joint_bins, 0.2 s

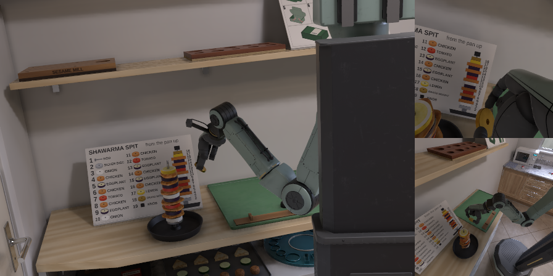R joints -58 17 119 -17 -97 51, 416 468 1094, -4 36 -93, 100 10 0, 23, tips 22 27 129, 22 85 131, 8 54 76, -14 52 67. Torso joints 748. Base. Camera -1034 226 1617, 95 13 -28, 11 -99 -9

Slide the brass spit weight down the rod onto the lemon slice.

142 119 125 137 142 122 18 128 128 128 128 128 128 128 128 128 128 128 128 128 128 128 128
